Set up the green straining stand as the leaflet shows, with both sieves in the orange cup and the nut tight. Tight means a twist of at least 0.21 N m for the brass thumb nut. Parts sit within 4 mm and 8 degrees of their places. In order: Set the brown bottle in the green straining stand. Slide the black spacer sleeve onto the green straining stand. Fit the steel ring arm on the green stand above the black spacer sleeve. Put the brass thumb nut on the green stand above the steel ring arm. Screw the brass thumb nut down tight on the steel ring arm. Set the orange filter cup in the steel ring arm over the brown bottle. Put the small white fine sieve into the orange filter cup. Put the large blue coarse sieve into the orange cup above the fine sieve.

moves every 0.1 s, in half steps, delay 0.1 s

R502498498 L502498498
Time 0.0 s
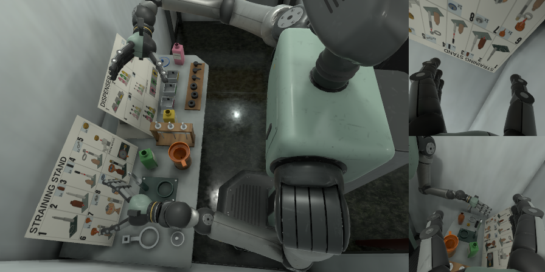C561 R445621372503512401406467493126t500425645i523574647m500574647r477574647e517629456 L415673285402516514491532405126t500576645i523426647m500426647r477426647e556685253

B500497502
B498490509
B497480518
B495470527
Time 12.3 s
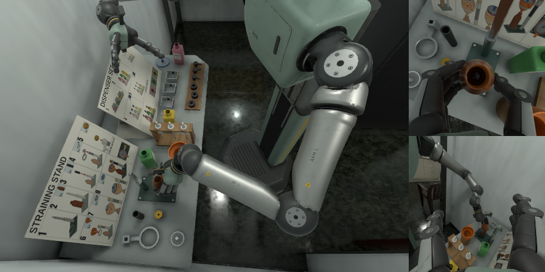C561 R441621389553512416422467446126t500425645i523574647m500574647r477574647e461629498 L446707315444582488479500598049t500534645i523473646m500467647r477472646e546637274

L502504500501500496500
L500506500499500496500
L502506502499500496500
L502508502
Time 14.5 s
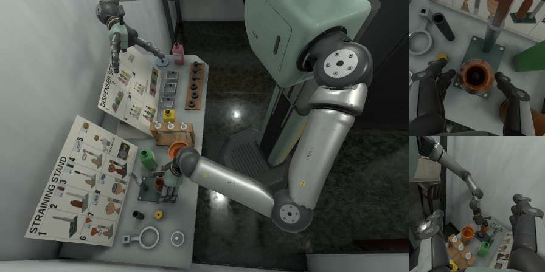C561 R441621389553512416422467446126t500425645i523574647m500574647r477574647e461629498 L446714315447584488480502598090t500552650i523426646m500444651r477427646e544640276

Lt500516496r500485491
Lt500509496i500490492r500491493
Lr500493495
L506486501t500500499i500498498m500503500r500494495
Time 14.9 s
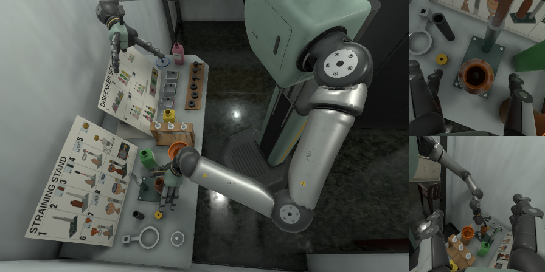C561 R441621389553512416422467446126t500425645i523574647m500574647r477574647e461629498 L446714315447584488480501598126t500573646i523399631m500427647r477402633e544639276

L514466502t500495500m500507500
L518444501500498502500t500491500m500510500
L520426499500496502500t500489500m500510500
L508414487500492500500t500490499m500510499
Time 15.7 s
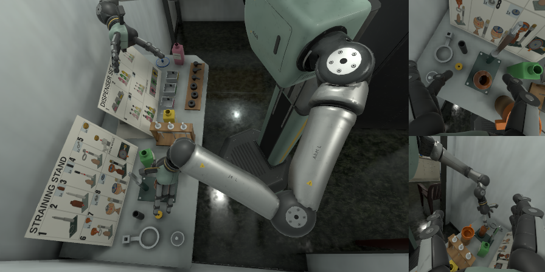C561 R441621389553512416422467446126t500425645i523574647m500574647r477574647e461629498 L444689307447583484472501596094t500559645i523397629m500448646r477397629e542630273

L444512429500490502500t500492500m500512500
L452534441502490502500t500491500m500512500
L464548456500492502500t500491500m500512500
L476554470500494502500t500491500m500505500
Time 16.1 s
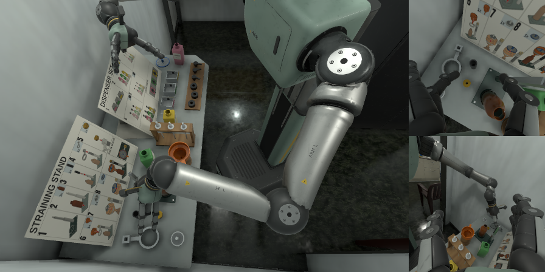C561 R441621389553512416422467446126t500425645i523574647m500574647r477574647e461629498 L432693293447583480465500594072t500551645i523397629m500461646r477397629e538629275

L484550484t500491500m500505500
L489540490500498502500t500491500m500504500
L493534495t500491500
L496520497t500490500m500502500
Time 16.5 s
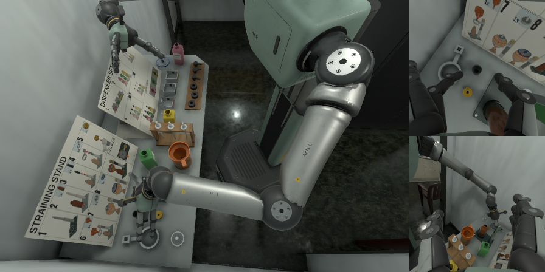C561 R441621389553512416422467446126t500425645i523574647m500574647r477574647e461629498 L427704289448583479463500593057t500542645i523397629m500467646r477397629e536633277

Lt500495499i500501501m500509498r500501501
L502500500t500499500i500500501m500501500r500500501
Lt500498500m500499500
Lt500498500m500496501
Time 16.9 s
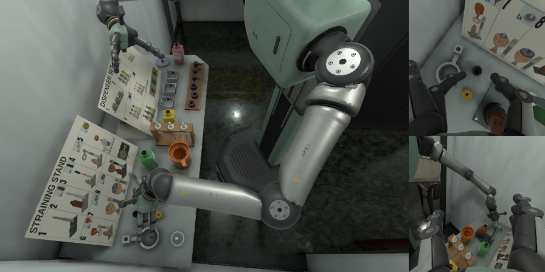C561 R441621389553512416422467446126t500425645i523574647m500574647r477574647e461629498 L427706289447582479463500593046t500536645i523397629m500472646r477397629e536634278

hold
Li500499499r500499499
Lr500498498
hold
L502504500t500497500m500503500
L498516498t500495500m500505500
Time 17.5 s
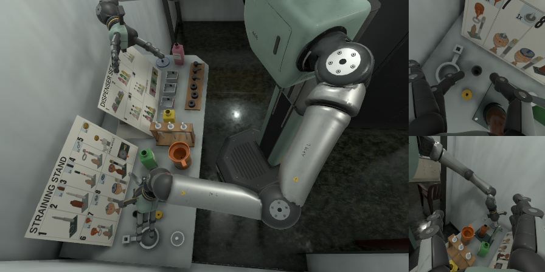C561 R441621389553512416422467446126t500425645i523574647m500574647r477574647e461629498 L427706289447582479463500593047t500534645i523399630m500469646r477399631e536634278

L494528497r500498498e487500506
L492532497500500502500t500495500m500504500e481490505
L493528495i500499499m500505499r500499499e481492507
L494524497t500491498i500501501m500514496r500501500e482498510
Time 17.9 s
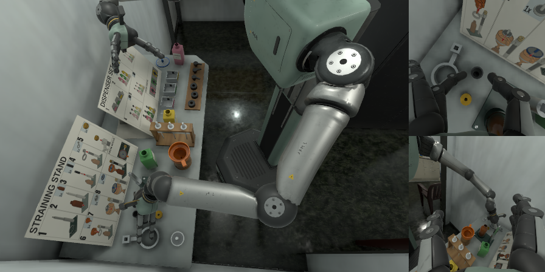C561 R441621389553512416422467446126t500425645i523574647m500574647r477574647e461629498 L425712289447582479463500593037t500529645i523399630m500474646r477400631e534633279

L496522497t500499500i500499499m500501500r500498498e484500510
L498516498i500498498m500497501r500496496e485498508
L500508498t500502501r500497498e487498506
L502504500
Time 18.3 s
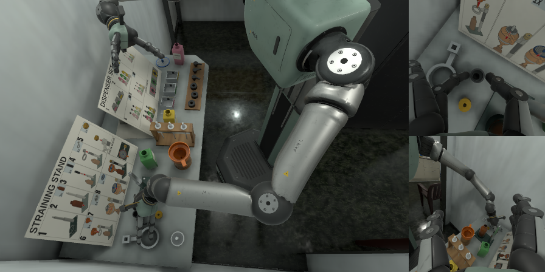C561 R441621389553512416422467446126t500425645i523574647m500574647r477574647e461629498 L424717288447582479463500593031t500526645i523399631m500477646r477401633e532632280

L502500500i500497497r500496496
Lr500497497
hold
Lt500496500i500498498m500503500
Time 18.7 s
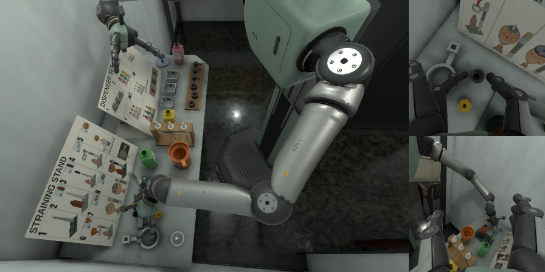C561 R441621389553512416422467446126t500425645i523574647m500574647r477574647e461629498 L424717288447582479463500593034t500527645i523399631m500475646r477398630e531632280

Lt500493500m500506500
L502500500t500490500m500510500
Lt500498499m500502499
Lt500491497i500499499m500512496r500503503
Lt500484493i500502502m500524489r500506505
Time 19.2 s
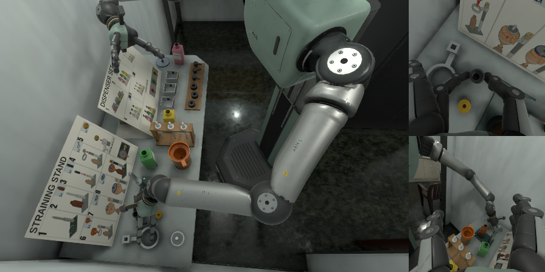C561 R441621389553512416422467446126t500425645i523574647m500574647r477574647e461629498 L424717288447582479463500593023t500521645i523400632m500480647r477397629e531632280

L502498500t500478491i500505504m500531485
Lt500480491i500506505r500506505
Lt500485494i500507505m500523490r500506505
L502488500t500492497i500507505m500514495r500507505
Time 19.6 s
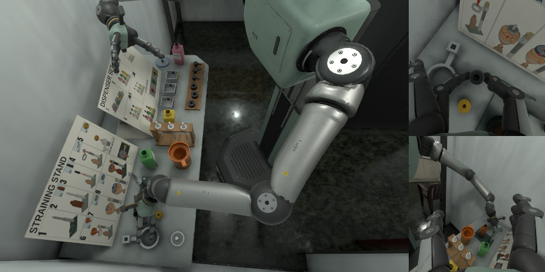C561 R441621389553512416422467446126t500425645i523574647m500574647r477574647e461629498 L424717288447582479463500593019t500519644i523405635m500482645r477403634e531632280

L502472500t500492498r500507505
L502452500i500505503r500506504
L504436501500502500500i500503502m500514495r500506504
L504420503500504500500
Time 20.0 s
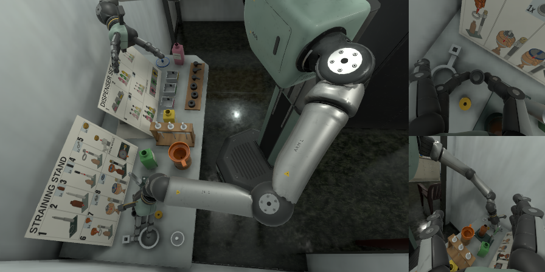C561 R441621389553512416422467446126t500425645i523574647m500574647r477574647e461629498 L424712288447582479463500593020t500520644i523411640m500482646r477411639e532630279

L503406508500508500500i500502501
L502398516500508498500t500489496i500501500m500515494r500501500
L503398525500508498500t500487495m500518493
L503400537500510500500t500485494i500502501m500522491
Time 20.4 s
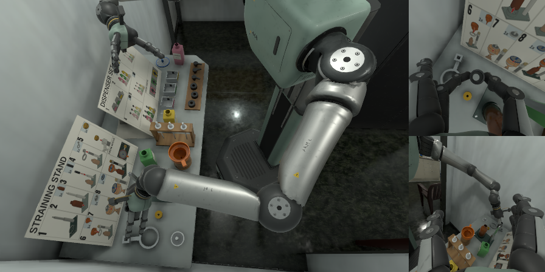C561 R441621389553512416422467446126t500425645i523574647m500574647r477574647e461629498 L424693290446582482467500595020t500520645i523415642m500482646r477415642e532622275

L505408547500510500500t500483493i500504502m500525489r500503501
L504412559500508500500t500481492i500505502m500528487r500504502
L505424565500508498500t500480491m500530485r500505502
L503432565500508498500i500503501r500505502
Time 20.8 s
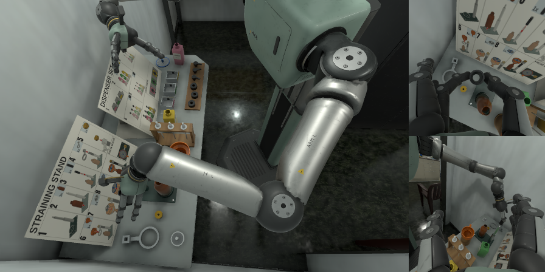C561 R441621389553512416422467446126t500425645i523574647m500574647r477574647e461629498 L424673300444582485474500597019t500519644i523418643m500482646r477417643e530614275

L504442557500506500500i500503501e472452514
L505454551500504500500t500483493m500527488e476440511
L504468543500502500500t500489496i500503502m500518493r500502501e478448515
L504486531500502500500t500492498i500502501m500513496e484466512
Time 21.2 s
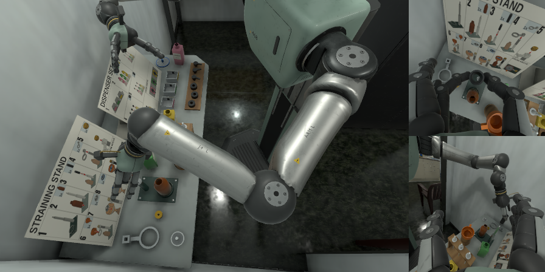C561 R441621389553512416422467446126t500425645i523574647m500574647r477574647e461629498 L425660312444582488478500598019t500519644i523421644m500482646r477422645e525604278

L504508513m500514495e493488505
L501510504e493494503
L504508501t500491497i500499500r500499500
hold
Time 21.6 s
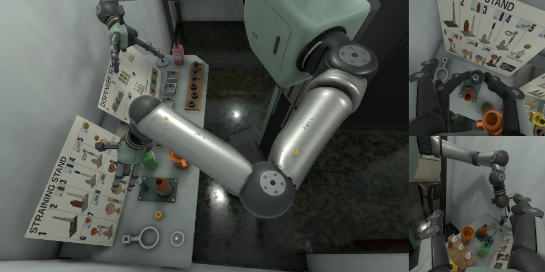C561 R441621389553512416422467446126t500425645i523574647m500574647r477574647e461630498 L425660317444582488479500598020t500520645i523424646m500482646r477423645e523599279

hold
hold
hold
hold
L500506498498500500500
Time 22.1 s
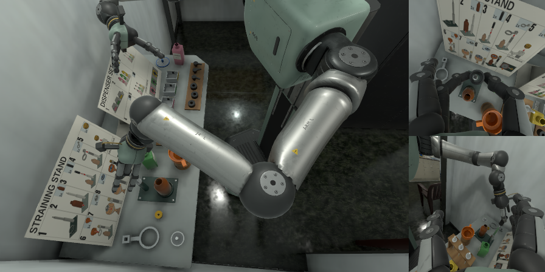C561 R441621389553512416422467446126t500425645i523574647m500574647r477574647e461630498 L425661317444582488479500598020t500520645i523422645m500482646r477422645e523599279

L500514498496500497500
L500524500
L502530500
L504538499
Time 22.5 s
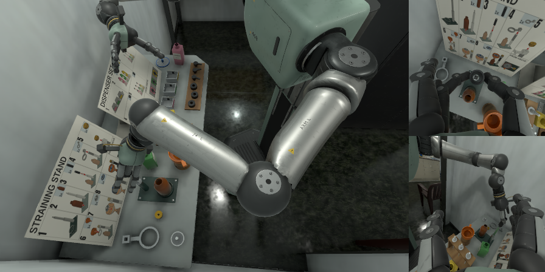C561 R441621389553512416422467446126t500425645i523574647m500574647r477574647e461630498 L425665317445582487479502598020t500520645i523422645m500482646r477422645e522600280

L504544499
L502550498
L502552500
L504550501
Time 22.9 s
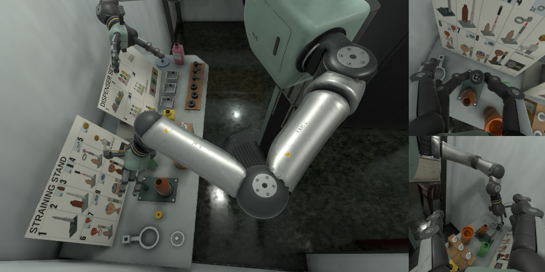C561 R441621389553512416422467446126t500425645i523574647m500574647r477574647e461630498 L425675316445582487479502598020t500520645i523422645m500482646r477422645e522605280

L504546501
L502540498
L502534500
L504528501
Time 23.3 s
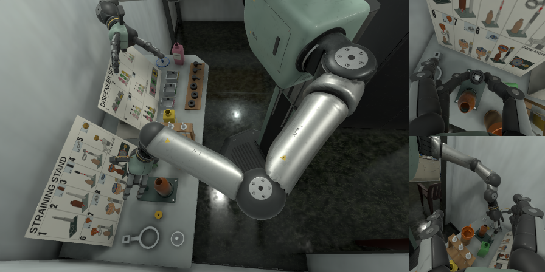C561 R441621389553512416422467446126t500425645i523574647m500574647r477574647e461630498 L425685316445582487479502598020t500520645i523422645m500482646r477422645e522611280

L504524501
L502518500
L504514501
hold
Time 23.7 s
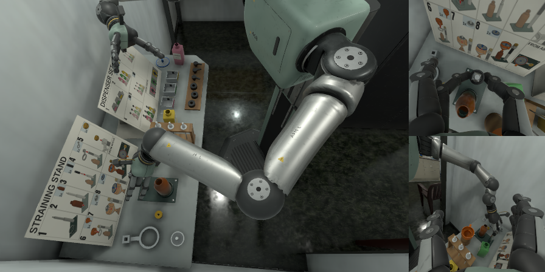C561 R441621389553512416422467446126t500425645i523574647m500574647r477574647e461630498 L425690317445582487479502598020t500520645i523422645m500482646r477422645e522613280

L502500498
hold
hold
L504498501t500493498m500510497
L504496501t500498499m500504499
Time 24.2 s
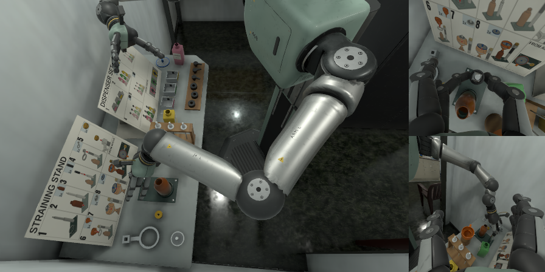C561 R441621389553512416422467446126t500425645i523574647m500574647r477574647e461630498 L425691317445582487479502598020t500520645i523422645m500482646r477422645e523614280

Lt500501500m500499500
hold
Lt500501500
Lt500501500m500500499
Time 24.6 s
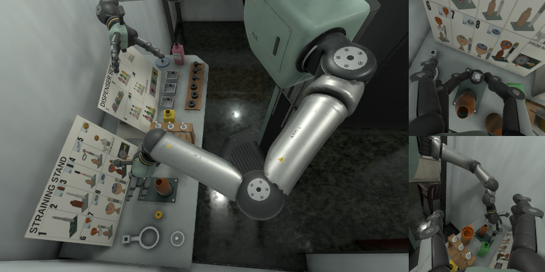C561 R441621389553512416422467446126t500425645i523574647m500574647r477574647e461630498 L425691317445582487479502598023t500521645i523422645m500480647r477422645e523614280

Lt500503500m500498500
L504492501t500508500i500492496m500493500r500492496
L510476501t500511500i500486492m500489500r500486492
L514458500504494503500t500510500i500486492m500490500r500481488
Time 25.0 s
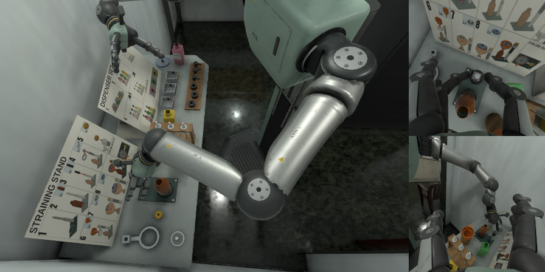C561 R441621389553512416422467446126t500425645i523574647m500574647r477574647e461630498 L425691317445582487479502598026t500523645i523422645m500479646r477422645e523614280

L503452494516480504500i500487491r500484489
L486456486525466506500i500487491r500488491
L473470476531456509500i500490492
L472488472535450509500r500496497
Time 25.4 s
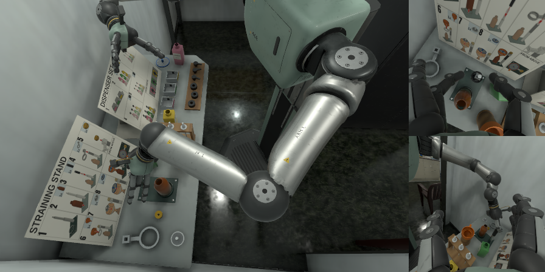C561 R442621389553512416422467446126t500425645i523574647m500574647r477574647e461630498 L425681315445582488466491594047t500533645i523405635m500468646r477402633e523611279

L479504467535450509500i500497497r500498498
L487512462535452509500r500499499
L496516461535452509500i500499499
L499518462537450509500
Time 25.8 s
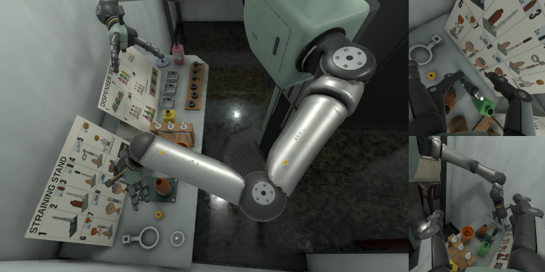C561 R441621389553512416422467446126t500425645i523574647m500574647r477574647e461630498 L419681309445583488439470573048t500534645i523398630m500468646r477398630e524615279

L499520462537450509500
L500524460535450509500
L501524462535450509500
L503522464535450509500
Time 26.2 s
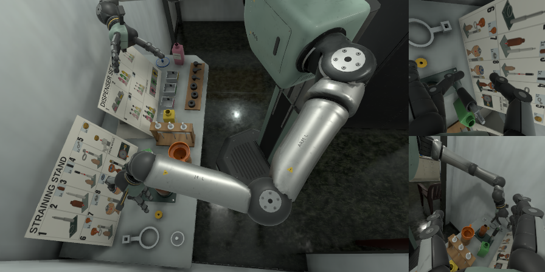C561 R441621389553512416422467446126t500425645i523574647m500574647r477574647e461630498 L418686300444582490419449528048t500534645i523398629m500468646r477400632e527621278

L505522464535450507500
L505522464535452507500
L505524464535452507500
L505526462535450507500
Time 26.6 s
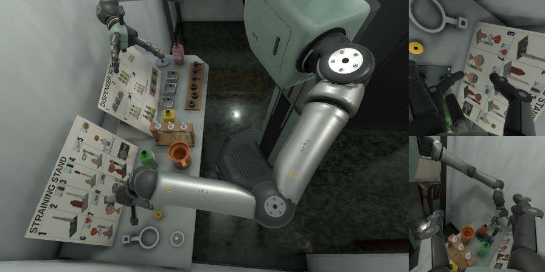C561 R441621389553512416422467446126t500425645i523574647m500574647r477574647e461630498 L418691292444582492419443483048t500534645i523398629m500468646r477401632e531626278

L505524464535450507500
L505522466535450507500
L505524464537450507500
L505524466535452507500
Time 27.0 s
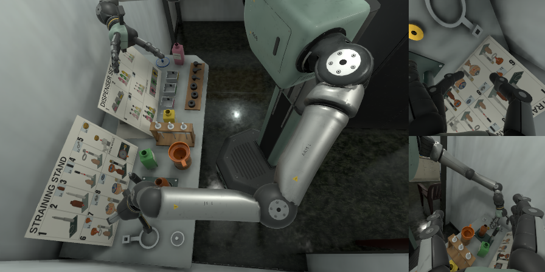C561 R441621389553512416422467446126t500425645i523574647m500574647r477574647e461630498 L418697284444582493434450444048t500534645i523398629m500468646r477401632e534632278

L505524464536450505500
L505522466536452505500
L505524464536452505500
L505524468534454505500
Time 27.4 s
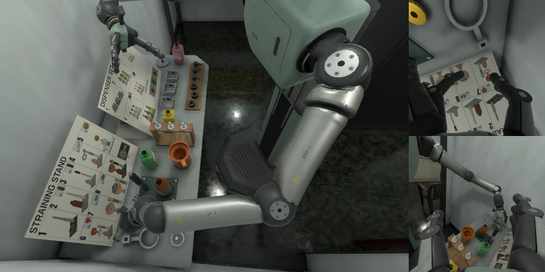C561 R441621389553512416422467446126t500425645i523574647m500574647r477574647e461630498 L419703276444582495467472410048t500534645i523398629m500468646r477401632e535637280

L504526474530458504500
L501528478526464504500
L497534479520472503500
L494538485512482502500
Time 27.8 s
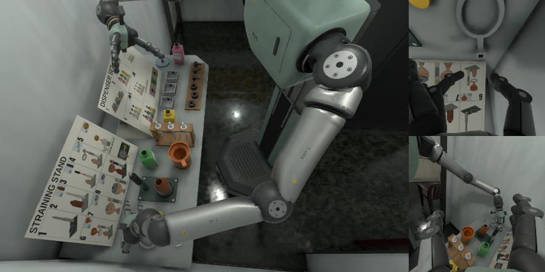C561 R441621389553512416422467446126t500425645i523574647m500574647r477574647e461630498 L419709269443582496498494400048t500534645i523398629m500468646r477401632e534641282

L493536493506490501500
L494524497
L498510500
hold
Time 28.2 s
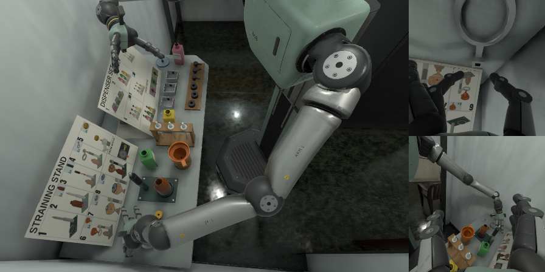C561 R441621389553512416422467446126t500425645i523574647m500574647r477574647e461630498 L417717267443582496508500400048t500534645i523398629m500468646r477401632e530642286

L504498501
hold
hold
hold
L500508500t500497500m500503500
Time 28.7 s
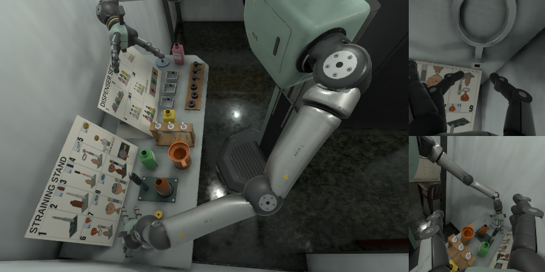C561 R441621389553512416422467446126t500425645i523574647m500574647r477574647e461630498 L416717267443582496507500400048t500534645i523398629m500468646r477401632e530642286

L498520500t500495500m500504500
L494524499500502502500m500504500
L494524499t500499500m500501500
L496522499t500494499i500501502m500509499r500498498
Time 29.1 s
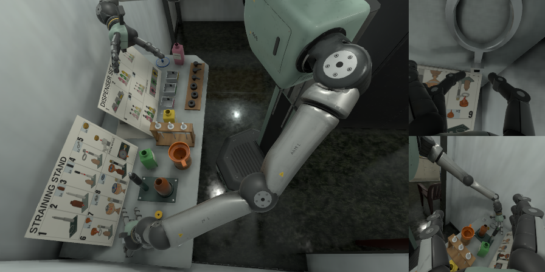C561 R441621389553512416422467446126t500425645i523574647m500574647r477574647e461630498 L415722267443582496506500400041t500530645i523398629m500472646r477401632e527643289

L496518499t500499500i500499500m500501500r500497497
L498514502t500497500i500500501m500503500
L500512500t500500501m500498501r500497498
L502506500
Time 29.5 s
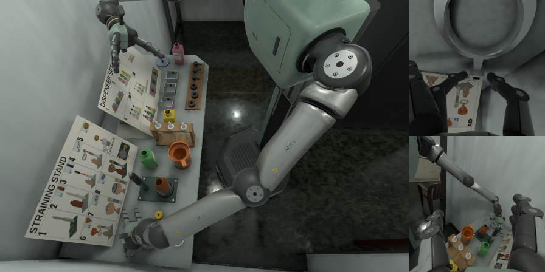C561 R441621389553512416422467446126t500425645i523574647m500574647r477574647e461630498 L414726266443582496506500400035t500528645i523397629m500475646r477401633e524643292

Li500499499r500496496
Li500499499r500498498
hold
hold
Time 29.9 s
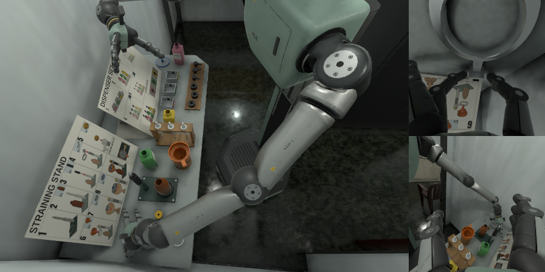C561 R441621389553512416422467446126t500425645i523574647m500574647r477574647e461630498 L413727266443582496506500400037t500528646i523397629m500474647r477398629e522643293

hold
hold
L505498505
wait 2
L504496501
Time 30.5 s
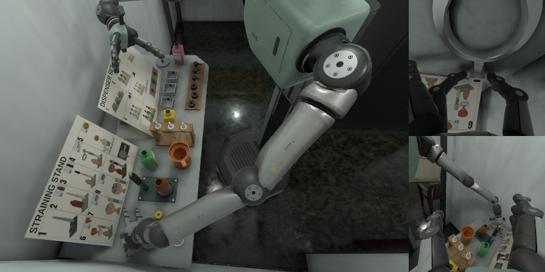C561 R441621389553512416422467446126t500425645i523574647m500574647r477574647e461630498 L414727266443582496506500400037t500528646i523397629m500474647r477398629e523643293

hold
Lt500495500m500504500
L504498501t500491500m500508500
Lt500489500m500511500
L504498503t500493500m500506500
L504498503t500498499m500502499
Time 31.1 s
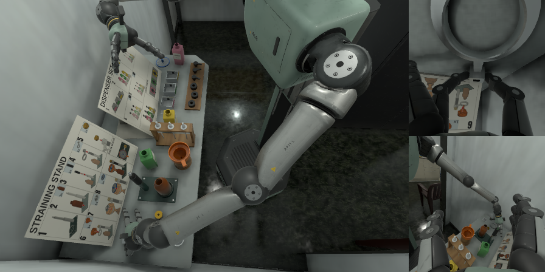C561 R441621389553512416422467446126t500425645i523574647m500574647r477574647e461630498 L414727266443582496506500400023t500521646i523397629m500480647r477398629e523643293

Lt500491496i500503502m500514494r500502502
Lt500483492i500506505m500526488r500506505
Lt500477489i500506505m500534483
Lt500478490i500506505r500506505
L504486503i500506505r500506505
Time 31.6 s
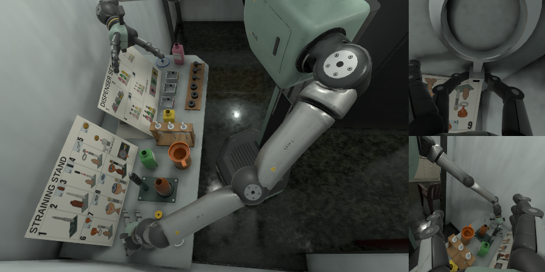C561 R441621389553512416422467446126t500425645i523574647m500574647r477574647e461630498 L414727266443582496506500400020t500519645i523402633m500481646r477402633e523643293

L504470501i500507505r500507505
L508450503i500507504r500507505
L511432506i500507504
L519418511500504498500i500507504r500506503
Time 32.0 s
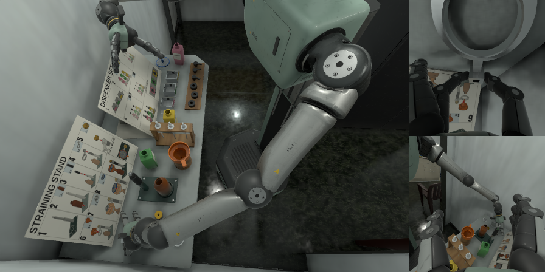C561 R441621389553512416422467446126t500425645i523574647m500574647r477574647e461630498 L414722267443582496506500400020t500519644i523410638m500481646r477409639e526642290

L524404516i500507504
L528400518502506500500i500507504r500504502
L531398521502506500500i500507503r500506503
L530396529500506500500
